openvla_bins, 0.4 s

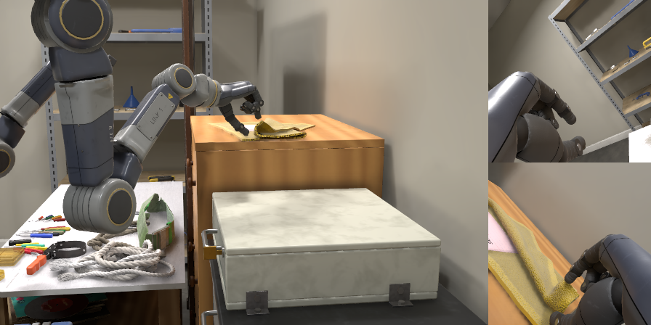R 17 -96 1223, 51 69 52, 54 -72 43, 25, tips 14 16 125, 15 69 126, 6 43 74, -10 40 65, -21 39 59. L -487 -233 1537, -22 57 79, 22 82 -52, 7, tips 15 -31 124, 16 -63 125, 7 -43 74, -10 -40 66, -21 -39 59. Camera 1236, 0 -98 -19

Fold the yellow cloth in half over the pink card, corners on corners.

143 101 144 128 128 152 50 129 134 128 128 129 128 128 128 128 128 128 128 128 128 128 128 128 128 128 128 128 20 128 128 128 128 128 128 128 128 128 128 128 128 128 128 128
